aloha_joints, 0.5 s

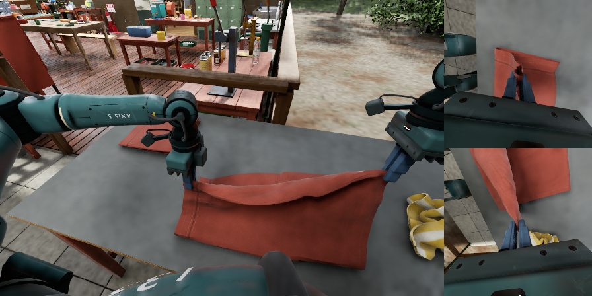R joints 92 52 -81 99 -82 106 -42, 445 -260 1007, -13 0 -99, 99 0 -13, 7. L joints 87 49 -91 117 -87 90 -23, 375 179 917, -12 -1 -99, 99 0 -12, 8. Torso joints 372. Base. Head 15 42. Camera 110 22 1307, 72 19 -67, 26 -97 0
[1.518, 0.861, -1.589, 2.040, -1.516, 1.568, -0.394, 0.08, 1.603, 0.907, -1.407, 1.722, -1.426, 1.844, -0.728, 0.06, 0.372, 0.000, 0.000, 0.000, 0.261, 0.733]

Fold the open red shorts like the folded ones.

[1.495, 0.789, -1.626, 1.857, -1.506, 1.549, -0.507, 0.05, 1.544, 0.733, -1.466, 1.381, -1.508, 1.787, -0.911, 0.06, 0.372, 0.000, 0.000, 0.000, 0.261, 0.733]
